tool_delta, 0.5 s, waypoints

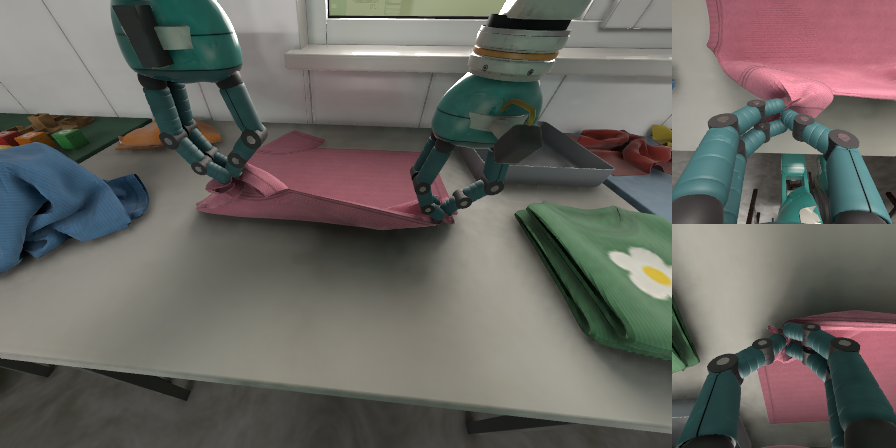R 140 190 223, -1 100 -1, -99 -1 11, 0, tips 0 -6 142, 12 7 144, -12 8 144. L -122 134 226, 0 100 0, 99 0 -10, 0, tips 0 5 142, 12 -8 145, -12 -3 143. Base. Head 5 45. Camera 1034, 0 71 71, 100 0 0

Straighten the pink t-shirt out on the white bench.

R482500494t500518490i500485493m500485493 L543500491500500500500t500484491i500516493m500511494 B500500500 E500500
